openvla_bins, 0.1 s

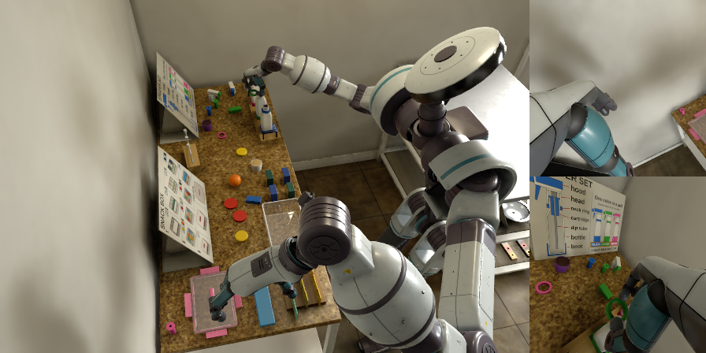R -50 -403 2024, 2 68 73, -70 -51 49, 20, tips 24 30 134, 25 84 135, 9 56 79. L -17 240 823, 3 68 73, 98 -17 12, 119, tips 21 14 152, 30 -130 154, 6 -130 154. Base. Camera 1398, -3 -68 -73

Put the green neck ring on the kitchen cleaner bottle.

136 122 133 128 128 128 9 128 128 128 128 128 128 128 128 128 128 128 128 128 128 128 255 128 128 128 128 128 128 128 128 128 128 128 128
